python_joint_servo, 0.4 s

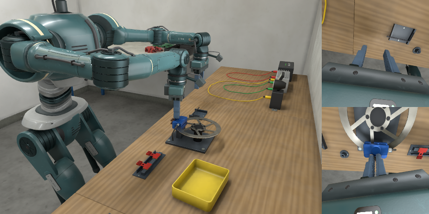R joints 87 10 -93 85 -93 87 -113, 452 22 95, 0 -1 -100, 15 -99 1, 6. L joints 77 60 -76 96 -96 93 -154, 475 335 115, -1 0 -100, -15 -99 0, 44. Torso joints 387. Base. Camera 658 -777 476, -29 87 -39, 95 32 0
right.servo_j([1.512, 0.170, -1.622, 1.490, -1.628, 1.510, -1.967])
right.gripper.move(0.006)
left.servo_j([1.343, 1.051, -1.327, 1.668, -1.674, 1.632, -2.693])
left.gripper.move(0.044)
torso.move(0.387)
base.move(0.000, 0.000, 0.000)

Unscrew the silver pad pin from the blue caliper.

right.servo_j([1.521, 0.169, -1.636, 1.495, -1.622, 1.496, -2.791])
right.gripper.move(0.000)
